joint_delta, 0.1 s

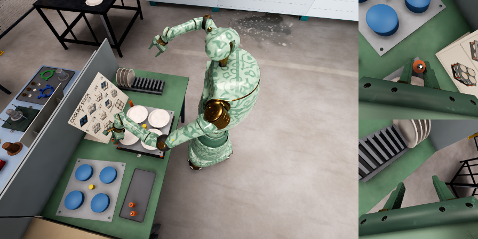R joints 86 74 -82 113 78 -69 -2, 554 -377 243, 65 0 -76, 70 -39 59, 63. L joints 61 25 -46 65 52 -102 97, 666 334 114, 39 36 -85, 67 -74 0, 23. Torso joints 337. Base. Camera 162 669 1127, 10 -48 -87, -99 -16 -2

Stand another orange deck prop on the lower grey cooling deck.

L499501500502501498501477
